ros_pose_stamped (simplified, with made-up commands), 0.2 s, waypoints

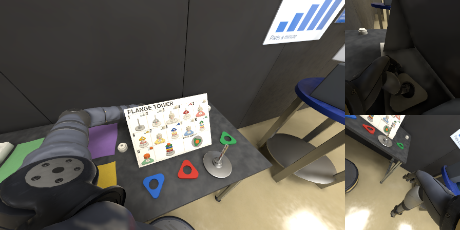R 282 -488 201, 0 0 -100, 77 64 0, 96, tips 15 -12 123, 21 106 124, 4 106 125, -13 107 122, -28 104 102. L 476 292 17, -42 -49 -76, -76 65 0, 27, tips 15 -17 124, 15 -76 125, 6 -44 74, -10 -40 66, -21 -39 59. Base. Head 30 42. Camera 122 42 586, 64 37 -67, 50 -87 0
right_pose: {position: {x: 0.2825, y: -0.4878, z: 0.2006}, orientation: {x: -0.424, y: -0.906, z: -0.001, w: 0.003}}
right_gripper: {position: 0.0960}
right_thumb: {thumb_x: 0.0150, thumb_y: -0.0121, thumb_z: 0.1231}
right_index: {index_x: 0.0211, index_y: 0.1057, index_z: 0.1242}
right_middle: {middle_x: 0.0040, middle_y: 0.1063, middle_z: 0.1253}
right_ring: {ring_x: -0.0125, ring_y: 0.1067, ring_z: 0.1216}
right_little: {little_x: -0.0281, little_y: 0.1044, little_z: 0.1022}
left_pose: {position: {x: 0.4758, y: 0.2918, z: 0.0169}, orientation: {x: 0.390, y: -0.854, z: 0.144, w: 0.312}}
left_gripper: {position: 0.0273}
left_thumb: {thumb_x: 0.0153, thumb_y: -0.0175, thumb_z: 0.1240}
left_index: {index_x: 0.0154, index_y: -0.0759, index_z: 0.1253}
left_middle: {middle_x: 0.0061, middle_y: -0.0437, middle_z: 0.0743}
left_ring: {ring_x: -0.0099, ring_y: -0.0403, ring_z: 0.0662}
left_little: {little_x: -0.0214, little_y: -0.0391, little_z: 0.0595}
base: {forward: 0.0000, left: 0.0000, turn_left: 0.000}
head: {pan: 0.524, tilt: 0.732}

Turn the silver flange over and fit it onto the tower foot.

right_pose: {position: {x: 0.2826, y: -0.4876, z: 0.2006}, orientation: {x: -0.424, y: -0.906, z: 0.000, w: 0.003}}
right_thumb: {thumb_x: 0.0149, thumb_y: -0.0120, thumb_z: 0.1231}
right_index: {index_x: 0.0211, index_y: 0.1056, index_z: 0.1243}
right_middle: {middle_x: 0.0039, middle_y: 0.1063, middle_z: 0.1253}
right_ring: {ring_x: -0.0126, ring_y: 0.1067, ring_z: 0.1216}
right_little: {little_x: -0.0282, little_y: 0.1043, little_z: 0.1022}
left_pose: {position: {x: 0.4748, y: 0.2915, z: 0.0143}, orientation: {x: 0.394, y: -0.853, z: 0.132, w: 0.315}}
left_gripper: {position: 0.0269}
left_thumb: {thumb_x: 0.0144, thumb_y: -0.0179, thumb_z: 0.1236}
left_index: {index_x: 0.0154, index_y: -0.0760, index_z: 0.1253}
left_middle: {middle_x: 0.0058, middle_y: -0.0437, middle_z: 0.0749}
left_ring: {ring_x: -0.0099, ring_y: -0.0401, ring_z: 0.0669}
left_little: {little_x: -0.0213, little_y: -0.0393, little_z: 0.0602}
